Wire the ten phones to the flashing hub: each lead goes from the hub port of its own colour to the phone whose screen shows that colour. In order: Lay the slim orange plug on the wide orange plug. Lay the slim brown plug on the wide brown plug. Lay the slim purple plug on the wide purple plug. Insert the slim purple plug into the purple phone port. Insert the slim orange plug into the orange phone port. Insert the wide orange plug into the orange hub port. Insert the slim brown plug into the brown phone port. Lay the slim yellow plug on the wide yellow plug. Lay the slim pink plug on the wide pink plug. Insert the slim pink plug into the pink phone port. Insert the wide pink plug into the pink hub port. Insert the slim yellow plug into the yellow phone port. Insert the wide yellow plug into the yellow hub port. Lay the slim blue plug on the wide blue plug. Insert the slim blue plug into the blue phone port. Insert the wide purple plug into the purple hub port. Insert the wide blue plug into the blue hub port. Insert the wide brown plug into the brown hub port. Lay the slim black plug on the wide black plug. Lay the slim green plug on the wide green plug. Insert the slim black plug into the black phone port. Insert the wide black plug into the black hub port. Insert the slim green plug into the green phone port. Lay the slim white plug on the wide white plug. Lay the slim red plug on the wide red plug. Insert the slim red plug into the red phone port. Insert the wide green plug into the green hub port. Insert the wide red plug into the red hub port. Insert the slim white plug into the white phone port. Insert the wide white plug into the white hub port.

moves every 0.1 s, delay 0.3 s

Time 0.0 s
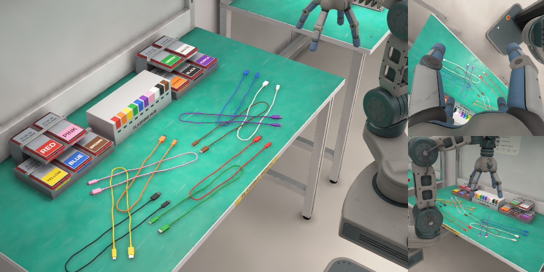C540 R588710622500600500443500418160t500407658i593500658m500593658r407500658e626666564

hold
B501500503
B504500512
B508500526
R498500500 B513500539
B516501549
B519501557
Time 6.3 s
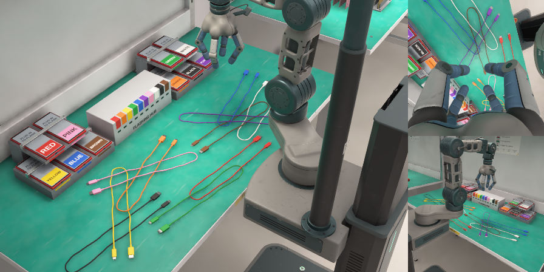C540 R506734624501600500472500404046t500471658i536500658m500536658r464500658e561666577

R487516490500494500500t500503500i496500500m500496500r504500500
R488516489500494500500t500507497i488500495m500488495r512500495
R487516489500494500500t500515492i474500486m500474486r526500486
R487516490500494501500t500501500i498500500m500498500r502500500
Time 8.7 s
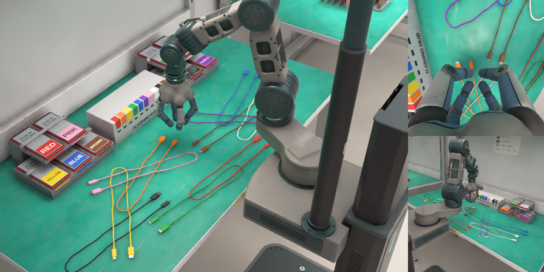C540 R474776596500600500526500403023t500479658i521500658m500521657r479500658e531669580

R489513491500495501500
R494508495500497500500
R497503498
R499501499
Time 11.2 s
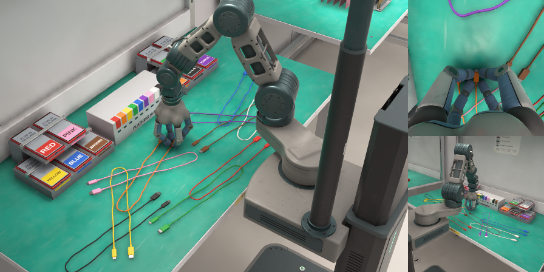C540 R470796598500600500539500408018t500483658i521500658m500520658r482500658e515675585

Ri491500497m500490495
Rt500505498i492500497m500489495r508500496
hold
Rr505500498
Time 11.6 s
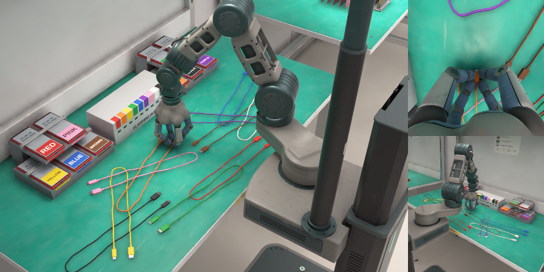C540 R470796598500600500539500408014t500486657i519500657m500519658r485500657e515675585

Rm500492496r505500497
R500501501r505500498
R498496501
R494491500
R487489497t500503498i495500498m500495498r505500498
R480489494i494500497m500493497r506500497
R476492494500499499500t500504497i492500496r507500496
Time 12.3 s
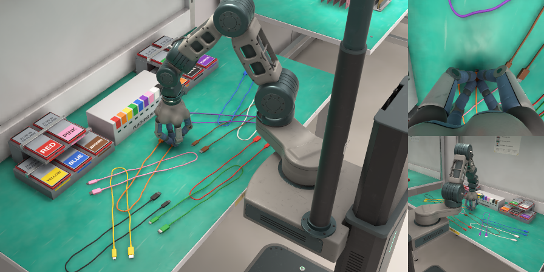C540 R470795598499600501539501408006t500488656i516500656m500514655r488500655e516675585

R475495494t500505497i491500496m500491496r508500495
R481497495t500506497i490500495m500490495r510500495
R488498497i489500494m500489494r511500494
R495499499t500507496i487500493m500488493r512500493
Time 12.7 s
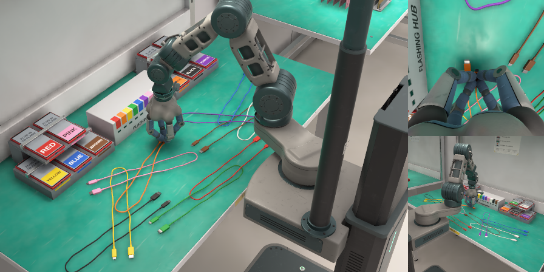C540 R462791596500600501540501408006t500488656i516500656m500514655r489500656e513676583

R498500500t500508496i486500493m500487493r513500493
Ri485500492m500486492r514500492
hold
hold
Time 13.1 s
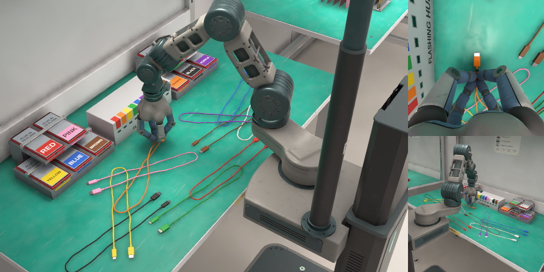C540 R457790595500600501540500408005t500489656i516500656m500513655r489500655e509677582

R503503506
R506506512499501500500
R507508514
R506507513
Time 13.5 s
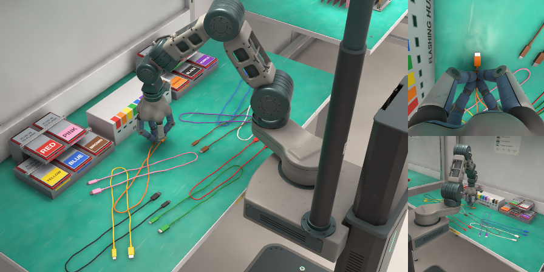C540 R457790595500600501540500408005t500489656i516500656m500513655r489500655e509677582

R504505508
R502503505
R501503503
hold
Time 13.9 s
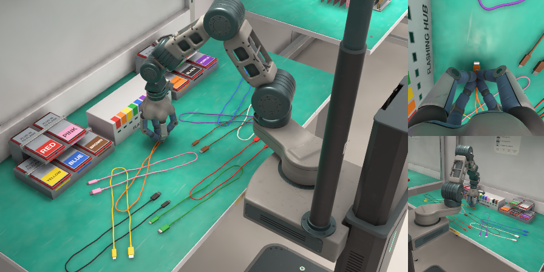C540 R459792599500600500539499408005t500489656i516500656m500513655r489500655e509678585

hold
R500500500
hold
hold
hold
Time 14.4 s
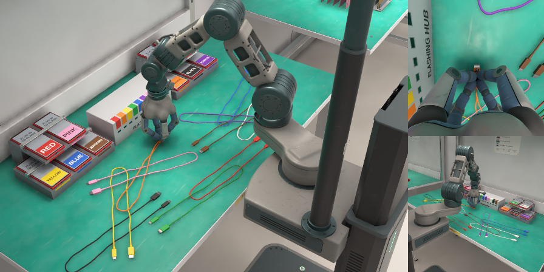C540 R459793601500600500539500408005t500489656i517500656m500513655r489500655e509678586

Rt500507496i486500493m500487493r512500493
Rt500501498i492500496m500494496r505500496
Rt500494501i501500500m500504501r495500501
Rt500490502i505500501m500508502r490500502
Ri506500502m500509503r490500503
